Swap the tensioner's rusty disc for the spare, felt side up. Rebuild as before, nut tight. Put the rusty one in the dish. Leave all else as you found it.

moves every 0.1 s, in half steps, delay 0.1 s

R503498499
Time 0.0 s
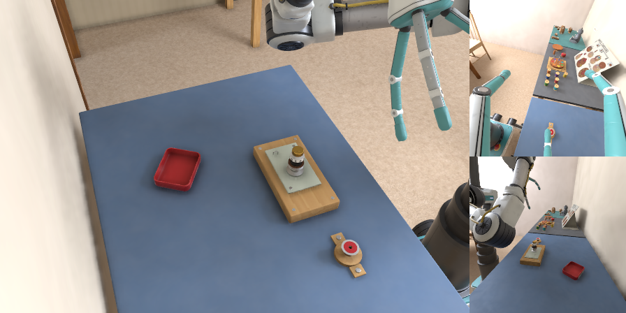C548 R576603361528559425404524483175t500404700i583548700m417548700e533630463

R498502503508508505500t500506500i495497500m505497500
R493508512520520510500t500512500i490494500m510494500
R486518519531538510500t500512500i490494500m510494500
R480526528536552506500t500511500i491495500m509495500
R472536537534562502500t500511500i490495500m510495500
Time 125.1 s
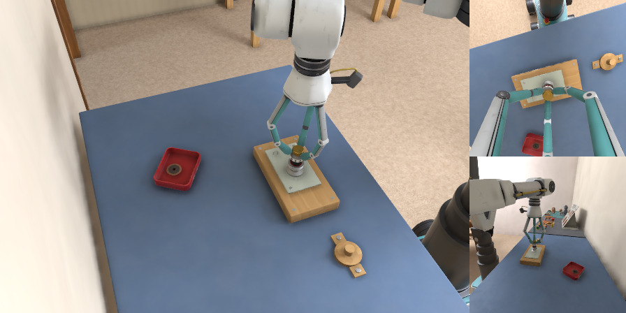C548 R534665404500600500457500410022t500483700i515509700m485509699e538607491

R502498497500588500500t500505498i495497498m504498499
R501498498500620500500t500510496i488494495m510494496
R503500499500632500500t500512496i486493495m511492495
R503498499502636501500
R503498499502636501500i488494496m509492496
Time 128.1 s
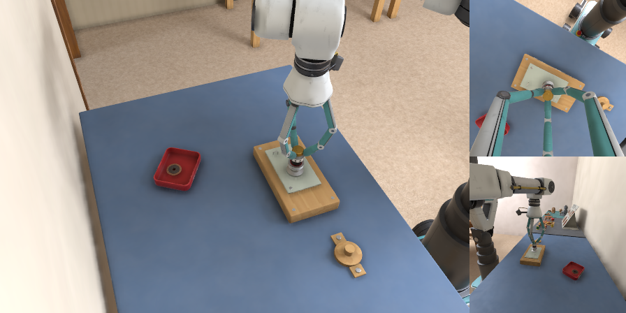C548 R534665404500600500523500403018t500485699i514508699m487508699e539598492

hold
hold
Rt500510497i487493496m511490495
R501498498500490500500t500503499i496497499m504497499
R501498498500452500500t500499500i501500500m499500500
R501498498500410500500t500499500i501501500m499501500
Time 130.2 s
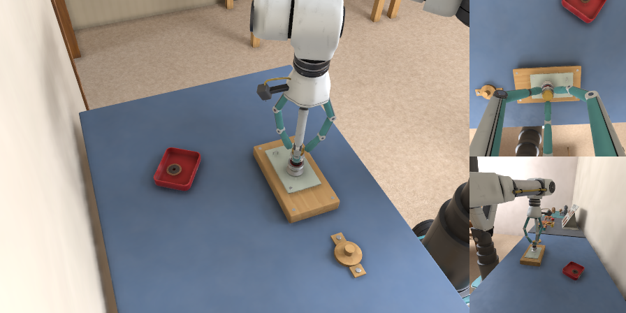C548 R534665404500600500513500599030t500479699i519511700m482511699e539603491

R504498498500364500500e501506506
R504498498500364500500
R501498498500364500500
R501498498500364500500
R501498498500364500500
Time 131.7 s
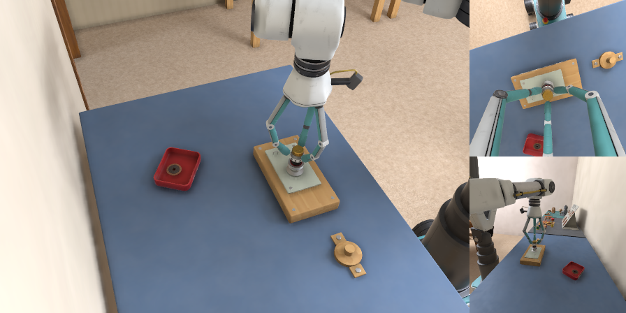C548 R534665404500600500457500410030t500479699i519511700m482511699e538606491

hold
Rt500502500i497498500m502499500
R502498497500502500500t500505500i495497500m504498500
R502498497500504500500
R502498497500512500500t500505500i495497500m504498500
R503498499500548500500t500499500i499500499m504498500
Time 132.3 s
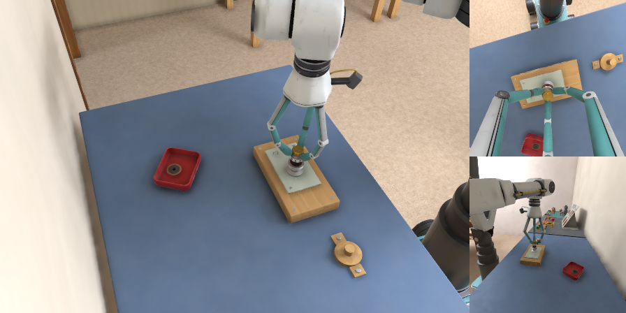C548 R534665404500600500456500410021t500483700i515508700m485509699e538606491

R503498499500588500500m500499500
R503498499500620500500t500506498i492496497m505496498
R503498499500632500500t500512496i485492495m511492495e502496504
R503498499500636500500t500515495i481490493m516490493
R501498498500636500500t500509497i486493495m512492495
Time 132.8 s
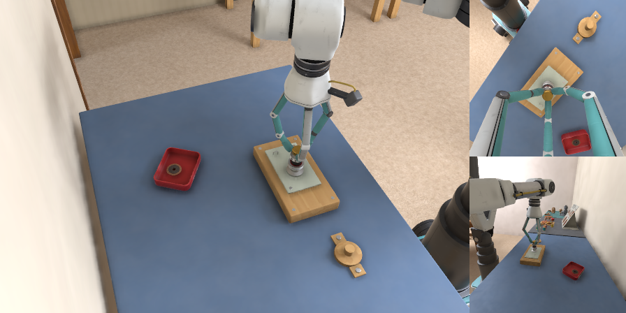C548 R534665404500600500405500469018t500484699i514507699m487509699e538606491

R501498498500636500500m511492496e502496504
R501498498500636500500
R501498498500636500500
R501498498500636500500e504492505
R503498499500636500500
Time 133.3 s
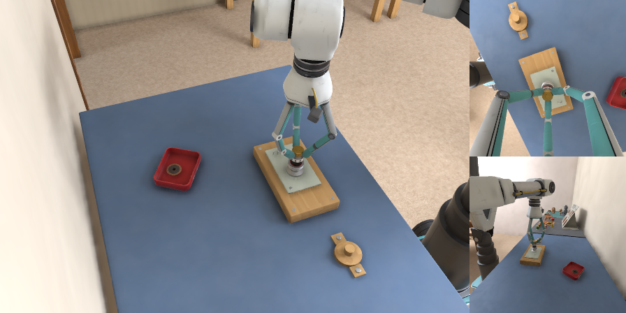C548 R534665404500600500424500565018t500484699i513507699m487509699e539605491

R503498499500636500500i486495496
R503498499500636500500
R501498498500636500500
R504498498500636500500e502492504
R504498498500636500500
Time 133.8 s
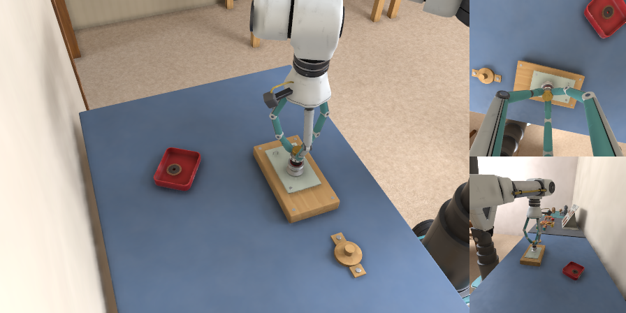C548 R534665404500600499504501600019t500484699i513508699m486509699e539604492

R503498499500636500500
R501498498500636500500
R501498498500636500500e503490502
R502498497500634500500
R502498497500636500500
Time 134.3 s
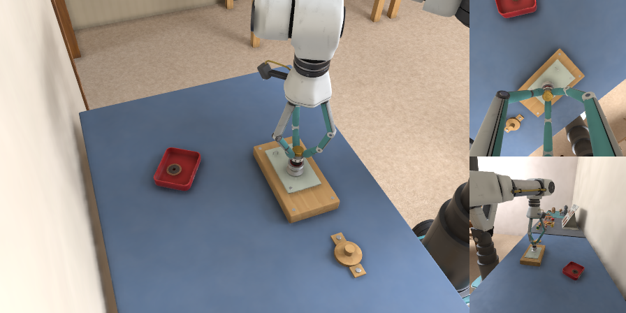C548 R534665404500600499587500549019t500485699i513508699m486509699e539602492

R504498498500636500500i485492494m513492495
R501498498500636500500t500510497i483491493m515491494
R501498498500636500500t500511497i481490493m516490494e502492504
R501498498500636500500t500512496i480490492m517489493
R501498498500636500500
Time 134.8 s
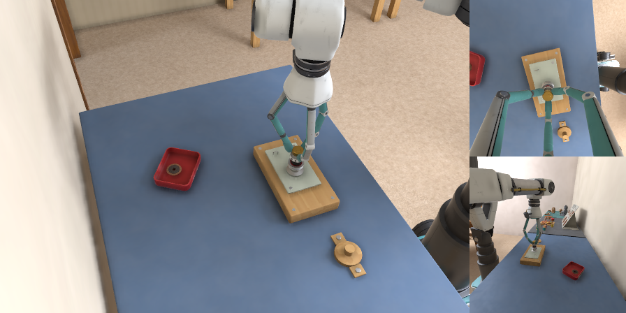C548 R534665404500600500588500452018t500485699i513508699m487509699e539600492

R501498498500636500500i480491492
R501498498500628500500
R501498498500590500500
R501498498500548500500
hold
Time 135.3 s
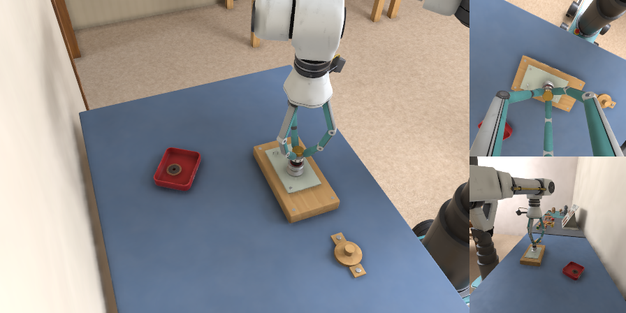C548 R534665404500600500520500402018t500485699i513508699m487509699e539599492

hold
hold
R501498498500498500500t500509497i484493494m512492495
R501498498500490500500t500503499i495498498m504497498e503498507
R501498498500452500500t500499500i501500500m499500500e502500504
R503498499500410500500t500499500i501501500m499501500
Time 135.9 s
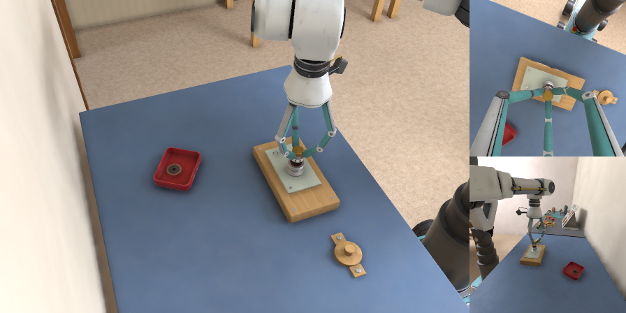C548 R534665404500600500517500401019t500484699i514508699m487509699e539599492

R503498499500378500500t500498500i501501500m499501500
R503498499500366500500t500498500i502500500m498502500
R503498499499364502500t500498500i502500500e502508504
R504498498499364502500t500499500
R504498498499364502500t500499500i502501500m498501500
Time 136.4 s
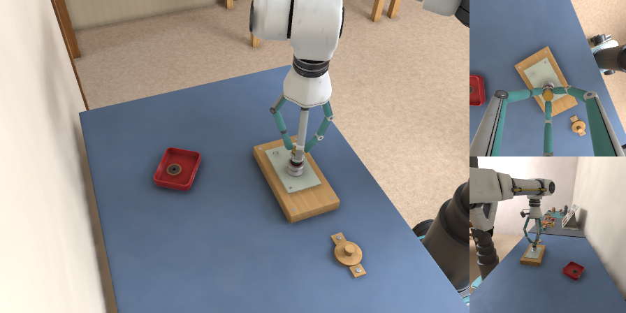C548 R534666404500600500584499445025t500481699i517509700m484511699e539600492

R504498498500364500500t500499500m498500500
R501498498502364501500t500498501
R501498498502364501500e500508504
R501498498499364502500
R503496499500364500500
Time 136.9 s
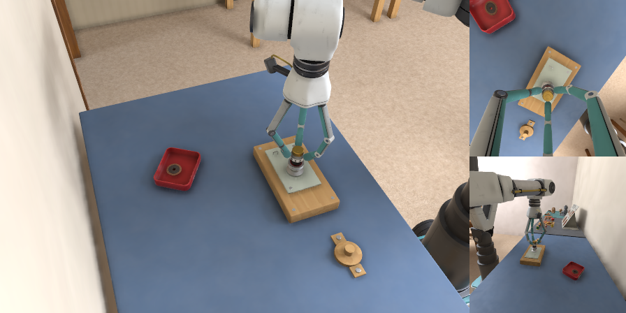C548 R534666404500600500591500542030t500479700i519510700m482511699e539602491

R503496499500364500500e501508506
R504498498500364500500
R504498498500364500500
R503498499500364500500e502506504
R503498499500364500500
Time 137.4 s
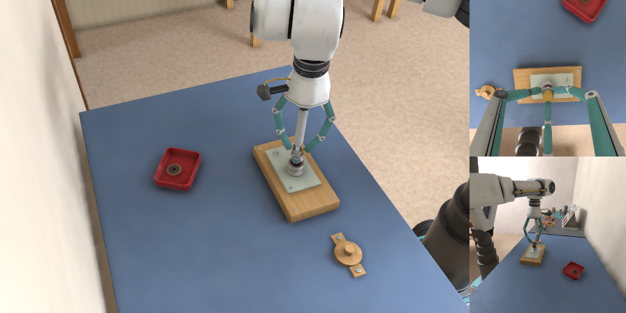C548 R534665404500600500512500599030t500479700i519510700m482511699e539603491

R501498498500364500500
R502498497500364500500
R501498498500364500500
R504498498500364500500e501504506
R503498499500364500500
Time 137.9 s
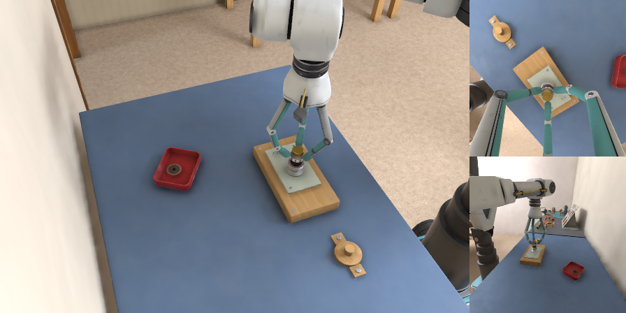C548 R534665404500600500422500563030t500479700i519510700m482511699e538605491

R503498499500364500500
R503498499500364500500
R504498498500364500500
R502496497500364500500e501504506
R504498498500364500500
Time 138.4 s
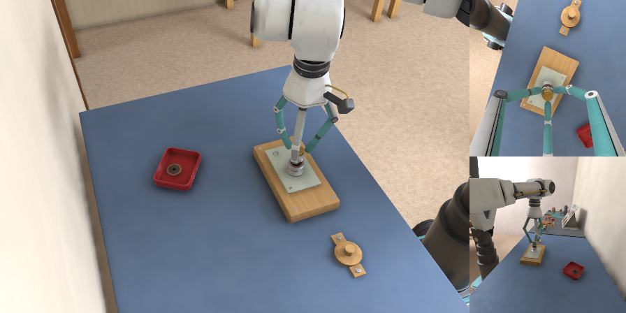C548 R534665404500600500406500467030t500479700i519510700m482511699e538606491

R503498499500372500500
R503498499500410500500
R501498498500454500500
hold
hold
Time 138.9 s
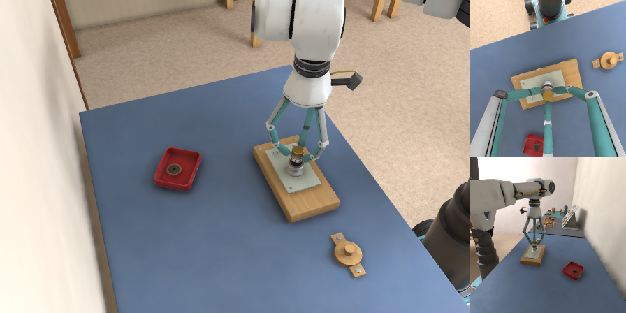C548 R534665404500600500457500410030t500479700i519510700m482511699e538607491

hold
Rt500503500i497499500m502499500
Rt500506500i495497500m504497500
R503498499500502500500
Rt500506500i495497500m504498500
R503498499500504500500t500500499i499500499m504498500
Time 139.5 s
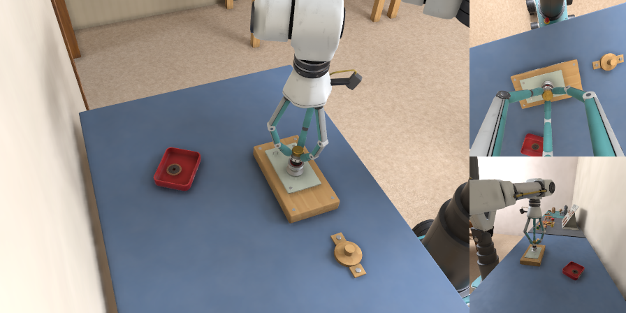C548 R534665404500600500458500409022t500483700i515509700m485509699e538607491

R503498499500510500500t500503499i497498499m501499500
R504498498500546500500t500510496i488493495m509494496
R504498498500586500500t500517495i479488492m517489493e502494504
R502498497502616501500t500515495i481489492
R501496498502628501500i482490493
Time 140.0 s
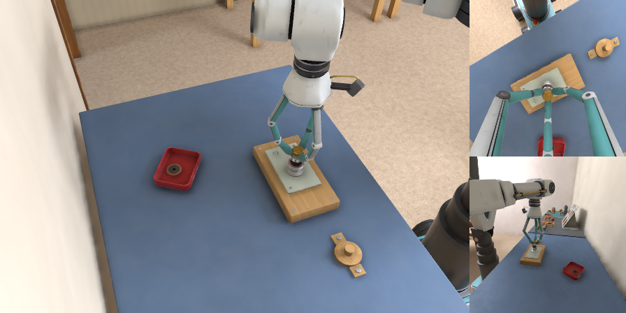C548 R534666404500600500431500427018t500485699i513508699m487508699e538607491

R501496498500630500500
R501496498500630500500
R501496498500630500500i483490493m516490493e504496509
R501496498500630500500
R501496498501630503500
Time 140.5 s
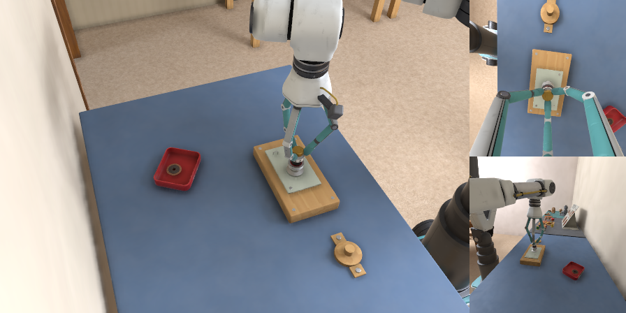C548 R534666404501600500401501515018t500484699i513508699m487508699e538606491

R503496499499632502500t500515495i482489493m518490493
R501496498500632500500t500514495i483490493m516490493e504490505
R501496498500632500500t500516495i480489492m519489492
R501496498500630500500t500514495i483490493m516490493
R503496499500630500500t500516495i481489492m519489492
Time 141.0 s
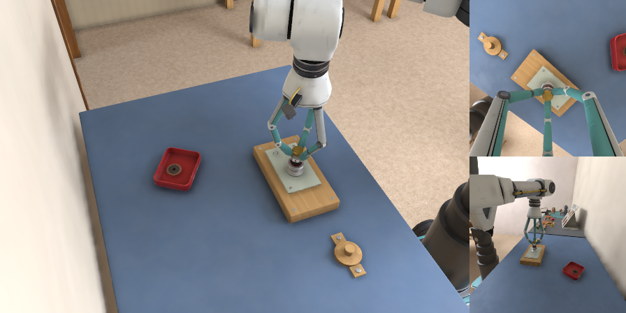C548 R534666404501600500457500590018t500485699i513508699m487508699e539604491

R503496499500630500500t500518494i479487491m521487490
R501496498500626500500t500519493i476486489m524485489
R501496498502604501500t500514496i483490493m517490493e501494506
R501496498502578501500t500513496
R503496499500560500500t500514495i482489492m518489492
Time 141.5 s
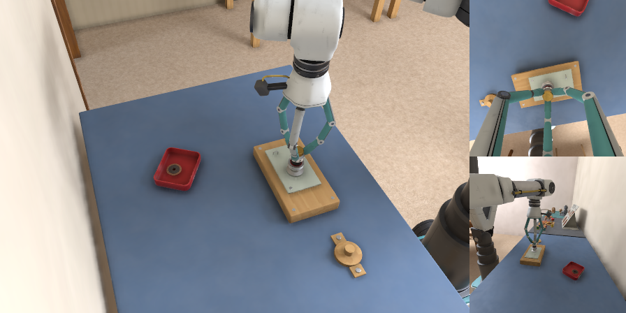C548 R534666404500600500543500590018t500485699i513508699m487508699e539603492

R503496499500552500500t500516495i480487492m521487491
R503496499500550500500t500518494i477486490m523485490
R501496498500550500500t500516495i480488492m520487491
R501496498500550500500t500514495i482490492m517488492
R503496499500550500500t500513496i483490493m516488493
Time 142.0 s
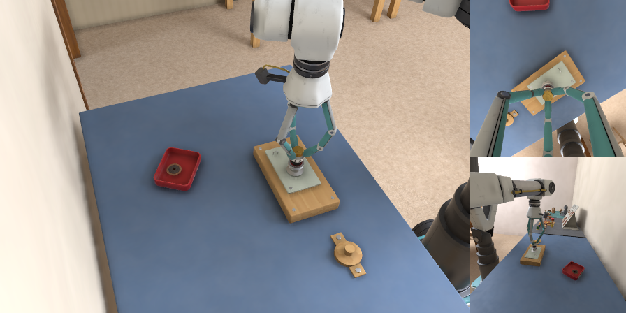C548 R534666404500600500575500566018t500485699i514508699m487509699e539602492

R503496499500550500500t500514495i481490492m518487492e503490502
R503496499500550500500t500513496i483490493m516488493
R503496499500550500500
R503496499502550501500t500514495i481490492m517487492
R501496498502550501500t500516494i478489491m520486490
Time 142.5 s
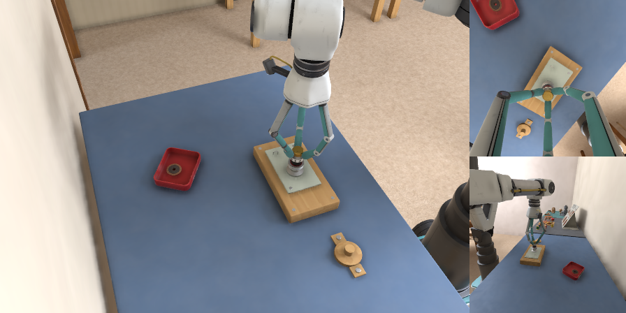C548 R534666404500600499594500534018t500485699i514507699m487508699e539601492

R501496498500550500500t500518493i476488490m522484489
R503496499500550500500t500519493i475487489m523483489
R503496499500550500500i474487489
R503496499500550500500t500515495i479488491m520486491
R503496499500550500500t500517494i476488490m521484489
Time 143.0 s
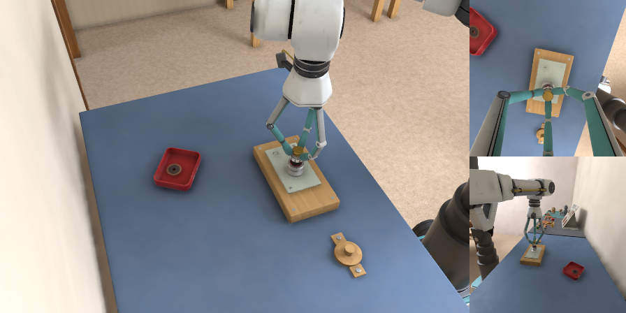C548 R534666404500600500600500494018t500485699i514507699m488509699e539601492

R503496499500552500500t500518494i473488489m522482489
R504496498500550500500i473490490m521480489
R502496497500540500500i473492490m520479489
R502496497500528500500i472494490m519477489
R502496497500520500500
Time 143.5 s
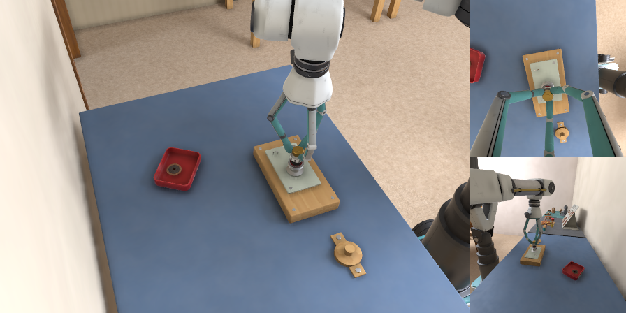C548 R534666404500600500592500462018t500485699i514505699m488511699e539601492

R502496497500516500500i472494490m519476489
R502496497500516500500
R501496498500516500500
Ri473491489m522482489
hold
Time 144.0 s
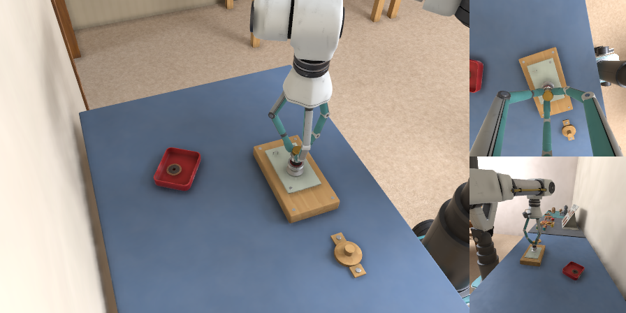C548 R534666404500600500588499452017t500485699i513508700m486506699e539600492

Rm523483489
R504496498502502501500
hold
hold
hold
hold
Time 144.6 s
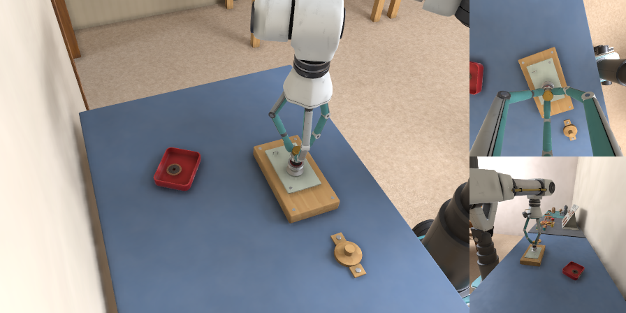C548 R534666404500600500587500451017t500485699i513508700m486507699e539600491

Rm523484489
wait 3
R504496498499512502500
R504496498499524502500i473490488m524484488
R504496498500534500500e503496507
R504496498500534500500
R504496498500524500500
Ri471493489m522482489
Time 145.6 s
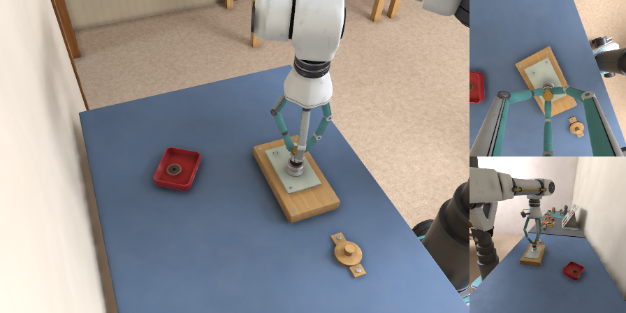C548 R534666404500600500578500438017t500485699i514506700m488508699e539600491

hold
hold
Rt500514496i479493492m516486492
Rt500505499i492498498m506495498
Rt500499500i500501500m499500500
Ri501501500m499501500
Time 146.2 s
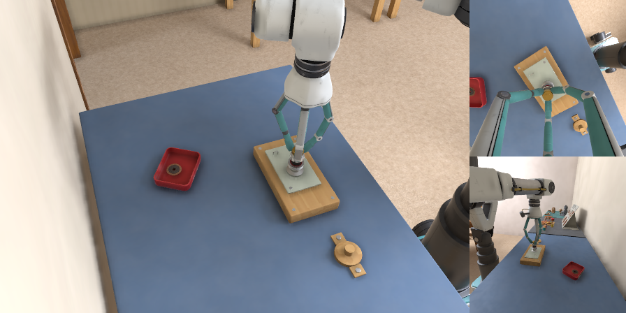C548 R534665403500600500575500434019t500484700i515505700m487509699e539599492

R503496499t500499500i501502500m498501500
Rt500499500i501502500m498501500
Rt500495500i505504500m495502500
Rt500487499i509507499m490505500
Rt500484499i512509499m486507500
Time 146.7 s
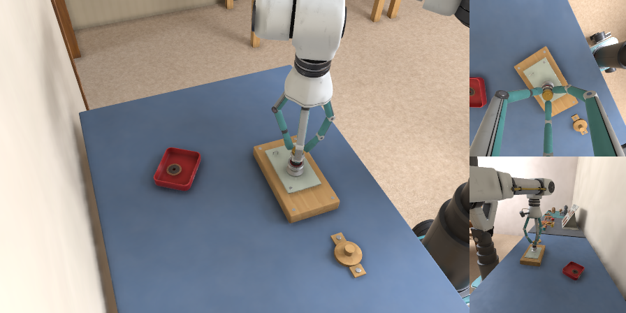C548 R535665404500600500575500434029t500479700i519509700m483511699e539599492

Rt500483500i514510500m484508501
Rt500484500i515509500m484509500
Rt500486500i513508500m487507500
hold
Rm496502500
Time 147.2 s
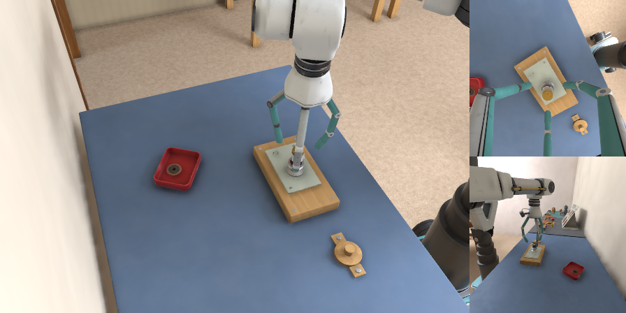C548 R534665404500600500575500434082t500452699i541524699m459524699e539599492

hold
R503498499500496500500
R503496499500494500500
R504486498500494500500
R504472498
R506452499497498505500
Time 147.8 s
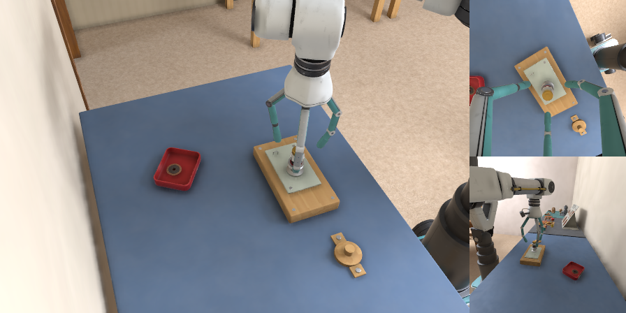C548 R535665404500600500577500436084t500451699i542524699m458524699e539599492

R509436501495500511500
R515424507489500521500
R524418510485500531500
R531416515481500538500
R539420517480500539500e543460563
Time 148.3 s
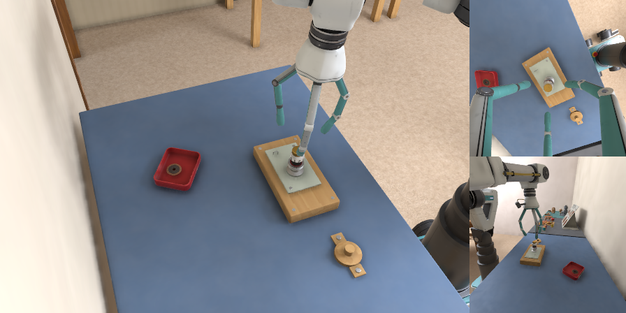C548 R535652404489599494577505436084t500451699i542524699m458524699e542593496

R542428519480500539500
R545438519478500538500
R544450520478500538500
R539460517479500537500
R532472513484500533500
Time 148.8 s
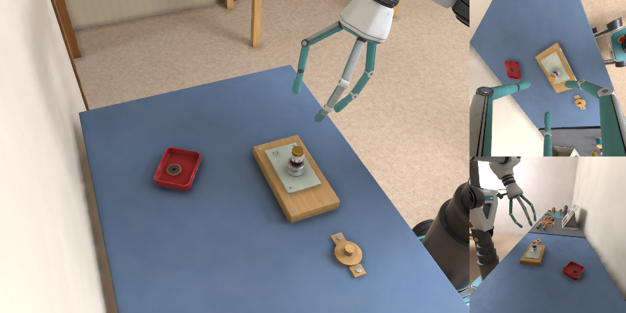C548 R542637408461589479573517434084t500451699i542524699m458524699e551586507

R524480508489500526500
R513490501492500516500
R507494500
hold
hold
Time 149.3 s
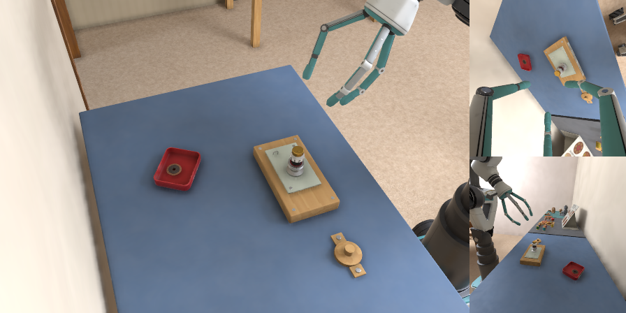C548 R545632409445579471570524432084t500451699i542524699m458524699e555584512

hold
hold
hold
hold
hold
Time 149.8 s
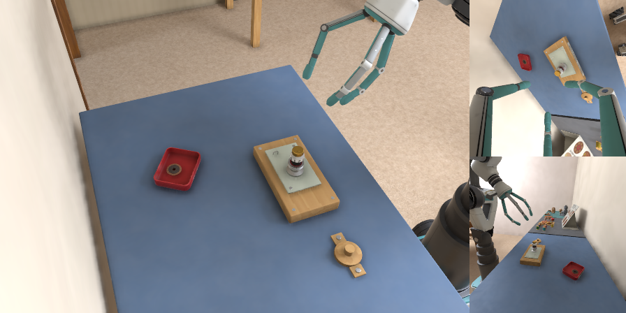C548 R545632409446579471570523432084t500451699i542524699m458524699e555584512

hold
hold
hold
hold
hold
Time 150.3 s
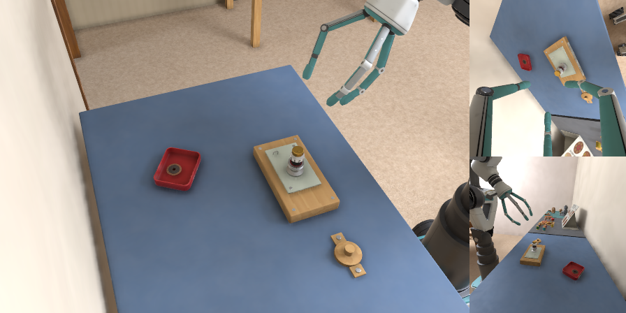C548 R545632409446579471570523432084t500451699i542524699m458524699e555584512

done
